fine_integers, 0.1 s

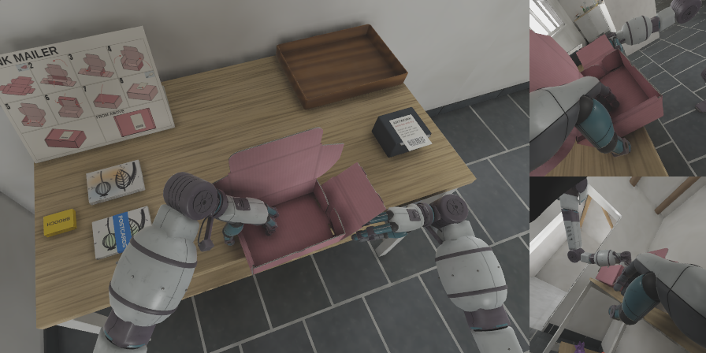R 539 -230 783, 14 83 -53, 9 53 85, 34, tips 21 31 153, 30 85 155, 6 84 154. L 626 61 826, -8 4 -100, -2 100 4, 81, tips 21 -7 154, 30 -108 155, 6 -108 154. Base. Camera 329 132 1658, 47 -17 -87, -33 -94 1
53903,-22996,78265,2207,26689,14748,3372,2147,3051,15289,2968,8532,15452,577,8393,15404,62616,6088,82621,360,-30627,-658,8087,2093,-714,15363,3006,-10836,15475,572,-10846,15413,0,0,0

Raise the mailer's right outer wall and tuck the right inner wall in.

54097,-22995,80408,2143,27848,12725,3499,2159,3029,15292,2966,8558,15417,577,8649,15510,62685,6062,81109,406,-30361,-1325,9145,2102,-726,15366,3004,-10814,15476,362,-13015,15605,10,-3,2
